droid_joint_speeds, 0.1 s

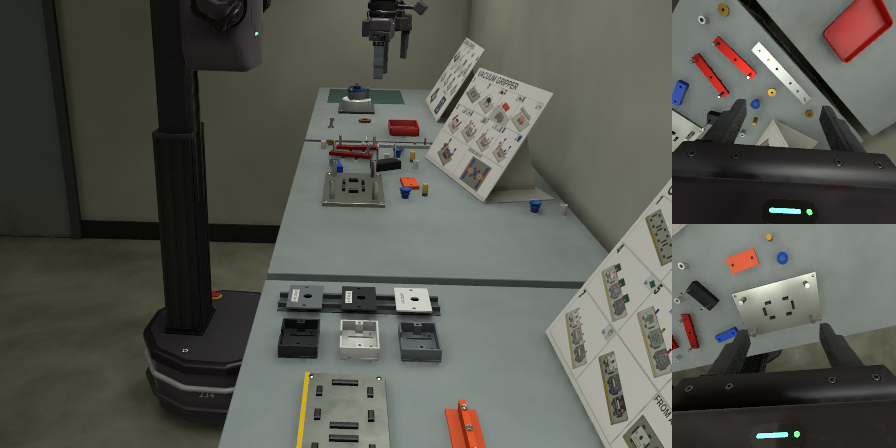R joints 147 45 -145 94 -79 35 130, 493 -349 1156, 0 0 -100, -10 -100 0, 79. L joints 136 24 -132 95 -66 38 108, 517 159 1130, 0 0 -100, 72 70 1, 84. Torso joints 785. Base. Camera 525 -1968 1390, -7 93 -36, 100 9 2

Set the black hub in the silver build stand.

[-0.01, 0.01, -0.01, -0.02, 0.01, 0.00, -0.02, 0.28, -0.01, -0.03, 0.01, -0.02, 0.00, 0.01, 0.01, 0.24, 0.000, 0.019, -0.104, 0.04]
